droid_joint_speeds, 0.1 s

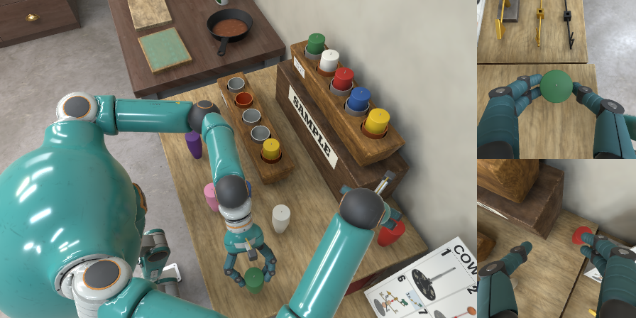R joints 100 68 -41 84 83 -80 97, 686 -238 201, 49 28 -82, 50 -87 1, 77, tips 0 -48 146, 12 46 147, -12 46 147. L joints 110 13 -59 91 -104 72 -84, 381 -271 100, -2 -57 -82, -100 5 0, 42, tips 0 30 146, 12 -29 147, -12 -29 147. Torso joints 365. Base. Camera 317 -478 934, 14 54 -83, 94 -34 -5

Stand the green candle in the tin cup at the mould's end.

[0.00, 0.00, 0.00, 0.00, 0.00, 0.00, 0.00, 0.39, 0.000, 0.000, 0.000, 0.000, 0.000, 0.000, 0.000, 0.000, 0.000, 0.22, 0.05, 0.16, 0.00, 0.15, 0.17, 0.13, 0.80, 0.000, -0.022, -0.011, 0.000, 0.019, -0.010, 0.000, 0.019, -0.012, 0.000, 0.000, 0.000, 0.00]
